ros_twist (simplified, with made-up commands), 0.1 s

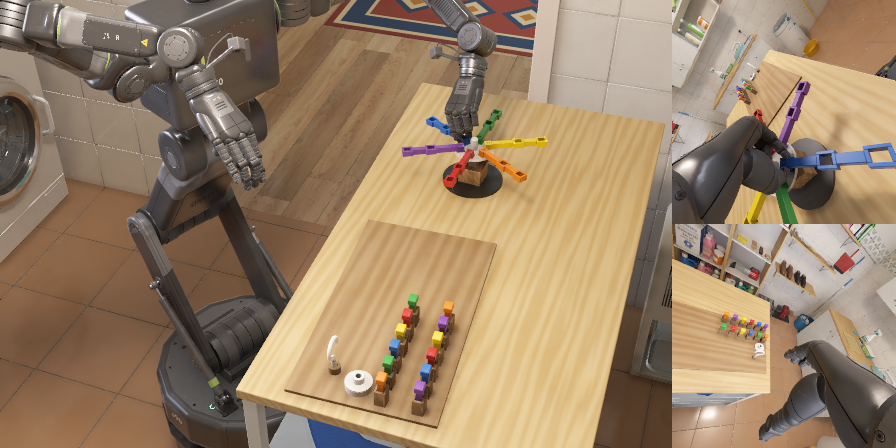R 430 -257 378, 0 0 -100, 100 0 0, 96, tips 15 -12 123, 21 106 124, 4 106 125, -13 107 122, -28 104 102. L 393 399 102, 22 3 -98, -27 96 -3, 1, tips 6 -35 123, 16 -57 125, 7 -45 62, -10 -43 56, -22 -42 51. Base. Camera 1574 -1040 1352, -58 51 -63, 68 73 -3

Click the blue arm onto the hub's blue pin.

right_twist: {linear: {x: 0.005, y: 0.000, z: -0.002}, angular: {x: 0.00, y: 0.00, z: 0.00}}
right_gripper: {position: 0.096}
right_thumb: {thumb_x: 0.000, thumb_y: 0.000, thumb_z: 0.000}
right_index: {index_x: 0.000, index_y: 0.000, index_z: 0.000}
right_middle: {middle_x: 0.000, middle_y: 0.000, middle_z: 0.000}
right_ring: {ring_x: 0.000, ring_y: 0.000, ring_z: 0.000}
right_little: {little_x: 0.000, little_y: 0.000, little_z: 0.000}
left_twist: {linear: {x: 0.000, y: 0.000, z: 0.000}, angular: {x: 0.00, y: 0.00, z: 0.00}}
left_gripper: {position: 0.000}
left_thumb: {thumb_x: 0.000, thumb_y: 0.000, thumb_z: 0.000}
left_index: {index_x: 0.000, index_y: 0.000, index_z: 0.000}
left_middle: {middle_x: 0.000, middle_y: 0.000, middle_z: 0.000}
left_ring: {ring_x: 0.000, ring_y: 0.000, ring_z: 0.000}
left_little: {little_x: 0.000, little_y: 0.000, little_z: 0.000}
cmd_vel: {linear: {x: 0.000, y: 0.000}, angular: {z: 0.00}}
